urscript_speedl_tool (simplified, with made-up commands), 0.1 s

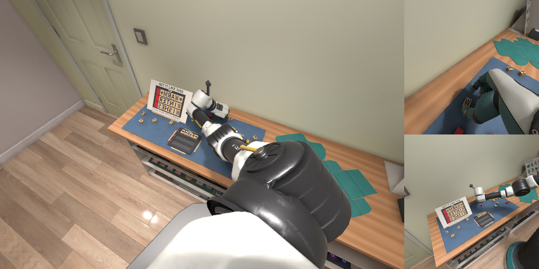R 114 670 670, 7 91 40, 99 0 -17, 19, tips 15 23 124, 15 71 125, 6 43 74, -10 40 66, -21 39 59. Base. Head -47 52. Camera 726, 0 79 61, 100 0 0

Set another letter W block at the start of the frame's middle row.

speedl(in_tool([-0.023, 0.000, 0.067, -0.14, -0.01, 0.32]), a=5)
rq_move(205)
set_thumb([0.000, 0.000, 0.000])
set_index([0.000, 0.000, 0.000])
set_middle([0.000, 0.000, 0.000])
set_ring([0.000, 0.000, 0.000])
set_little([0.000, 0.000, 0.000])
set_base([0.000, 0.000, 0.00])
set_head([0.00, 0.00])
